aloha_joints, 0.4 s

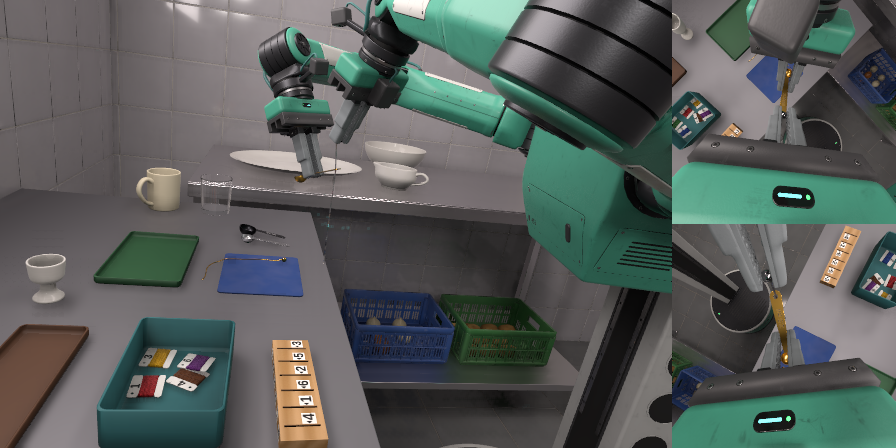R joints 100 19 -93 80 128 -85 104, 576 27 220, -36 34 -87, 69 72 0, 10. L joints 107 39 -83 116 94 -78 36, 535 67 292, 32 -30 -90, -69 -72 0, 8. Torso joints 618. Camera 529 775 376, -1 -95 -31, -99 -4 13
[1.862, 0.674, -1.450, 2.024, 1.640, -1.369, 0.631, 0.08, 1.750, 0.325, -1.620, 1.388, 2.241, -1.479, 1.813, 0.09, 0.618]

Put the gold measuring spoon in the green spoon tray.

[1.849, 0.674, -1.458, 2.031, 1.624, -1.359, 0.635, 0.05, 1.783, 0.320, -1.623, 1.377, 2.271, -1.496, 1.814, 0.07, 0.617]
